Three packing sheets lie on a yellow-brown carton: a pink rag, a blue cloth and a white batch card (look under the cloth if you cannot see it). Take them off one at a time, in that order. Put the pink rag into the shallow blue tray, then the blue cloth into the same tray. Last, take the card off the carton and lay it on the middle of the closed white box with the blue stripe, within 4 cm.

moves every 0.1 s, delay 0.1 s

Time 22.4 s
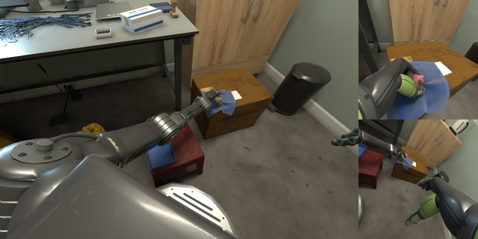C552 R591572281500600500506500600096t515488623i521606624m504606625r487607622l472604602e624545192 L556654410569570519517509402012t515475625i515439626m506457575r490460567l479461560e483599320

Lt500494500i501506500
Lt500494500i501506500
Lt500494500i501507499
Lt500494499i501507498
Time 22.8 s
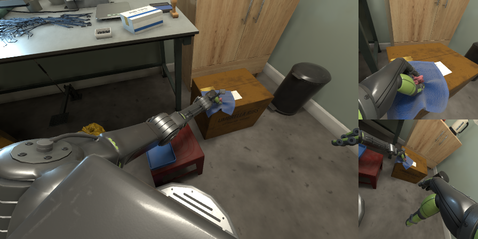C552 R591572281500600500506500600096t515488623i521606624m504606625r487607622l472604602e624545192 L556654409569570519517509402002t515469625i517446626m506457575r490460567l479461560e483599320

Lt500493499
hold
Lt500489497i501509496m500500499r500500499
Lt502475490i504524488m500500497r500500497l500500498
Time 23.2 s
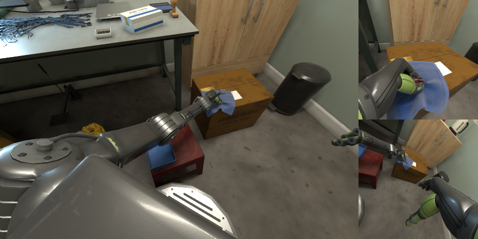C552 R591572281500600500506500600096t515488623i521606624m504606625r487607622l472604602e624545192 L556654410569569519517509402000t515466625i517451625m506457575r490460566l479461560e483599320

Lt505462481i508535477
Lt505459479i508537475m500500497r500500497l501500497
Lm500500497r500500497
Lm500500497r500500497l501499497
Lm500500497r500500497
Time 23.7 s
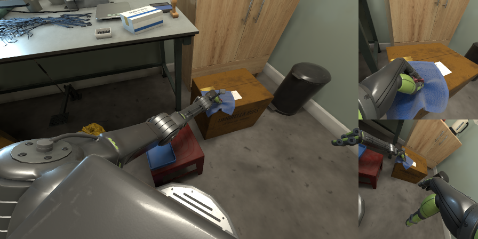C552 R591572281500600500506500600096t515488623i521606624m504606625r487607622l472604602e624545192 L556653410569569519517509402000t514465625i517452625m506457570r490460562l479461556e483599320

Lm500500497r500500497l500500498
Lm500500497l500500498
L500497499m500500497r500499497l500500498
L499490499m500500497l500499498
L498481498m500499498
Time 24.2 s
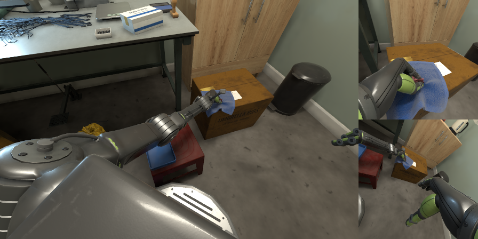C552 R591572281500600500506500600096t515488623i521606624m504606625r487607622l472604602e624545192 L556653409569570519517509402000t514465624i517451625m506457565r491459558l479460553e483599320

L497472497m500499498r499499499l500499499
L498469496m500499499l500499499
L498475497m500499499r499499499
L499484497r500498499
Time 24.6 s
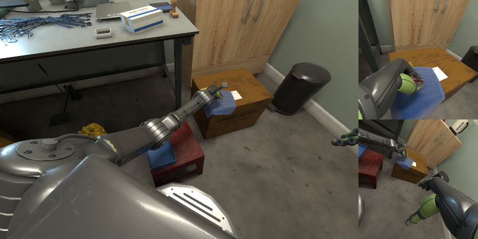C552 R591572281500600500506500600096t515488623i521606624m504606625r487607622l472604602e624545192 L556642408569570519517509402000t512464624i517452625m506455563r490458557l478459551e476604318

L499492499
hold
hold
hold
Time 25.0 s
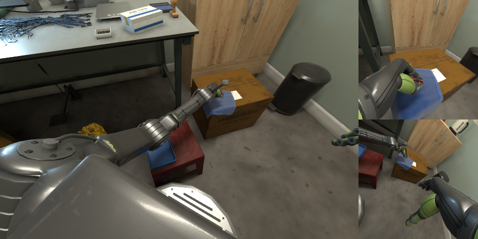C552 R591572281500600500506500600096t515488623i521606624m504606625r487607622l472604602e624545192 L556639408569570519517509402000t512464624i517452625m506455563r490457556l478458551e474605318

hold
hold
hold
hold
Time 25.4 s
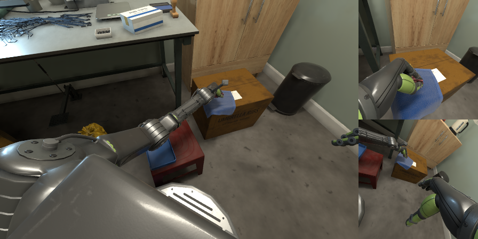C552 R591572281500600500506500600096t515488623i521606624m504606625r487607622l472604602e624545192 L556639408569570519517509402000t512464624i517452625m506455563r490457556l478458551e474605318

hold
hold
hold
hold
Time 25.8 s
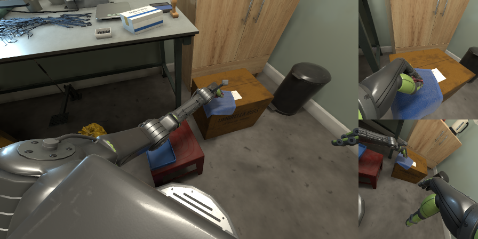C552 R591572281500600500506500600096t515488623i521606624m504606625r487607622l472604602e624545192 L556639408569570519517509402000t512464624i517452625m506455563r490457556l478458551e474605318

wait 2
L489498494500500502500
L478498488499502504500
L467498481499503507500e460515496
L460497476499504509500
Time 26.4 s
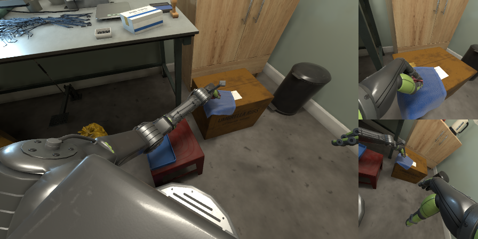C552 R591572281500600500506500600096t515488623i521606624m504606625r487607622l472604602e624545192 L549639404567573517515509402000t512464624i517452625m506455563r490457556l478458551e469608317

L456497474498505509500
L456497474497505509500
L456498474497505510500
L456498474498505510500
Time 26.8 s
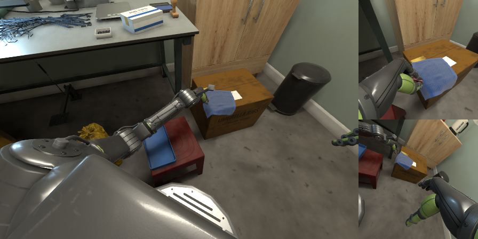C552 R591572281500600500506500600096t515488623i521606624m504606625r487607622l472604602e624545192 L531638392557582511508508401000t512464624i517452625m506455563r490457556l478458551e450613314

L456497474498505509500
L456497474498505509500e454491495
L456498475497505510500
L456498475497505510500
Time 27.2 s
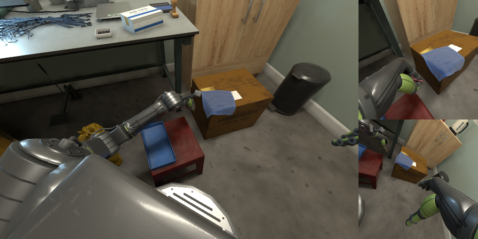C552 R591572281500600500506500600096t515488623i521606624m504606625r487607622l472604602e624545192 L512637380545589506500507400000t511464624i517452625m506455563r490457556l478458551e430612310

L456498475498505510500
L456498474498505510500
L456500475497505510500
L458504475497505509500
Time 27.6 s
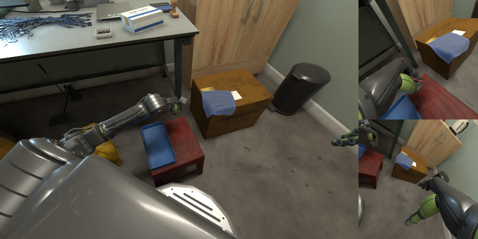C552 R591572281500600500506500600096t515488623i521606624m504606625r487607622l472604602e624545192 L493637369532595501492503400000t511463624i518452625m506455563r490457556l478458551e412606306

L460513477
L462521478499501502500
L463527479e467477477
L466529480i508536475e473479478
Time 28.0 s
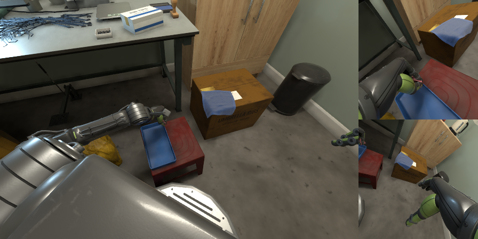C552 R592572281500600500506500600096t515488623i521606624m504606625r487607622l472604602e624545192 L476643358525597498489501401000t510463624i518453624m506455563r490457556l478458551e396596298

L474529485e483489480
L482527490e493498484
L491525495e500506489
L497522498e505510493
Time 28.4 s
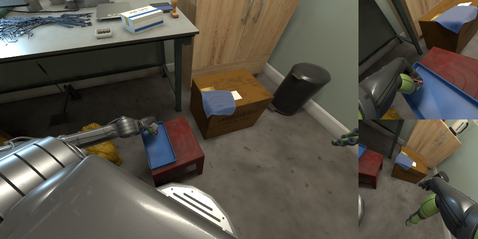C552 R592572281500600500506500600096t515488623i521606624m504606625r487607622l472604602e624545192 L466655352525597497488500401000t510463624i518453624m506455563r490457556l478458551e388591289

L500517500e506510495
L500511500t510463481i508535476e504507497
L501506500t507476489i504522487m500501503r500501502l500501501e502504499
Lt505503499i499492500m500502507r500501504l501502505
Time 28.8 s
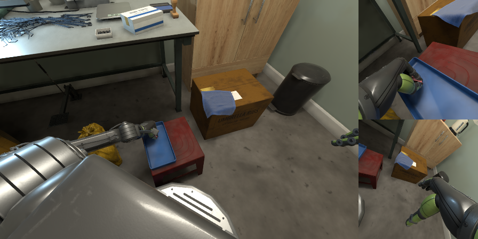C552 R592572281500600500506500600096t515488623i521606624m504606625r487607622l472604602e624545192 L466662352525597497488500401000t510463624i517453624m506455563r490457556l478458551e390595287

L500500501t505522501i498474502m500501507r500503507
Lt505526501i497467501m500500506r500502507l501501507
Li498472500m500500505r500501505
Lt500508500i499489499r500500502l500501502
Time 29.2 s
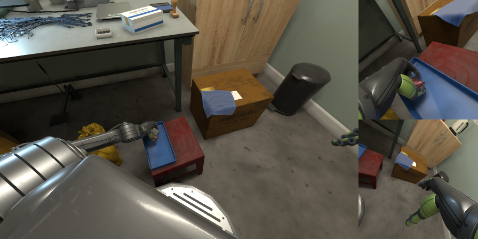C552 R592572281500600500506500600096t515488623i521606624m504606625r487607622l472604602e624545192 L466662352525597497488500401028t515484624i515425626m506456571r490460564l479461558e390595287

Lt500501500r500500502l500500501
Lm500500501
Li500501500
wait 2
L500488500
L500474501
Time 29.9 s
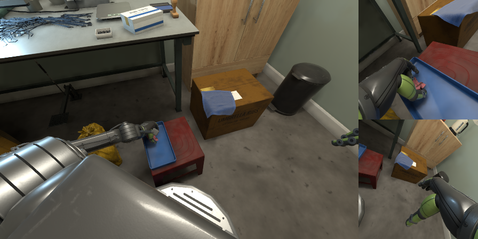C552 R592572281500600500506500600096t515488623i521606624m504606625r487607622l472604602e624545192 L466662352525597497488500401034t515487624i515419625m506457574r490460566l479461560e390595287

L501461501500500501500
L503456502
L511462507499500499500
L521473513499499497500
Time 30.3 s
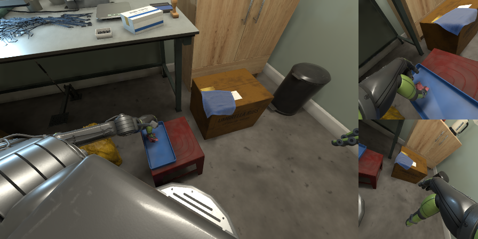C552 R592572281500600500506500600096t515488623i521606624m504606625r487607622l472604602e624545192 L466647352524597498489501401034t515487624i515419625m506457574r490460566l479461560e386587291

L532486520499499496500
L540495525499499495500
L544499528500499495500
L545500527500499495500
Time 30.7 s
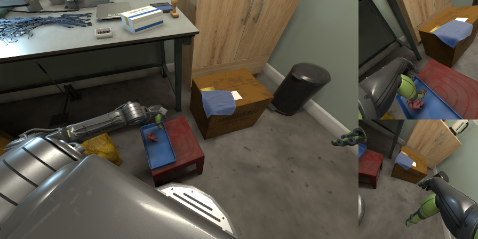C552 R592572281500600500506500600096t515488623i521606624m504606625r487607622l472604602e624545192 L479640360530595497490500400034t515487624i515419625m506457574r490460566l479461560e395595299

L545500527500499494500
L544500527500499494500t500496500i500504500e542518519
L544500527500499494500t500491499i501509499m500500499r500500499l500500499e542513519
L544500528500498494500t500496500i500504500m500500501r499500500l500501500
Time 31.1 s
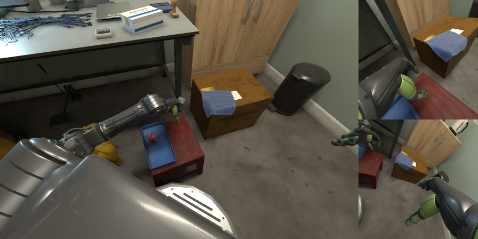C552 R592572281500600500506500600096t515488623i521606624m504606625r487607622l472604602e624545192 L498640372538593497492500400033t515486624i515420625m506457574r490460566l479461560e414606307

L543501528500498494500t501490499i501510499m500500499r500500499l500500499
L543501527500498494500t500502501i500498501m500500501r500500501l500500501
L543501527500499494500
L543500527500499494500
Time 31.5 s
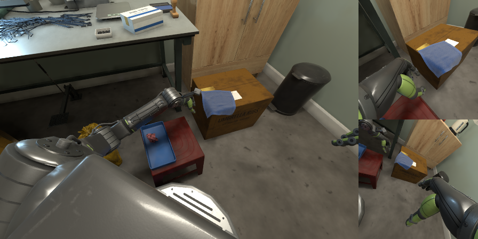C552 R591572281500600500506500600096t515488623i521606624m504606625r487607622l472604602e624545192 L517640384546589497494500400020t516478624i516429625m506457574r490460566l478461559e433610315

L543501527500498495500t500502500
L542502527500498495500r500500499
L538504526500498495500
L532507524501498495500
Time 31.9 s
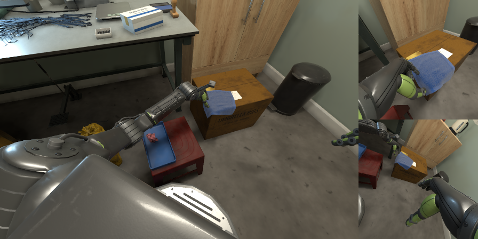C552 R591572281500600500506500600096t515488623i521606624m504606625r487607622l472604602e624545192 L537641396552585497495499400027t515483625i515424626m506457575r490460567l478461560e454607321

L522512522
L513516519
L507515514
L504512510
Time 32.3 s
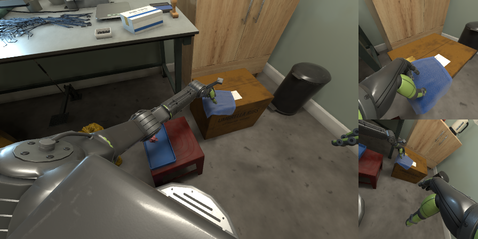C552 R591572281500600500506500600096t515488623i521606624m504606625r487607622l472604602e624545192 L547645406556583498496500400027t515483625i515424626m506457575r490460566l478461560e469600325

hold
L499502502
hold
hold
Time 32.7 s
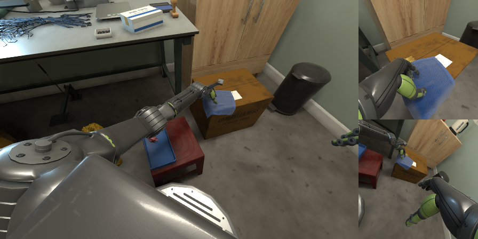C552 R591572281500600500506500600096t515488623i521606624m504606625r487607622l472604602e624545191 L549648408556583498497500400027t515483625i515424626m506457575r490460566l478461560e473597326

L499504500
L499508499
L499510499
L499510499
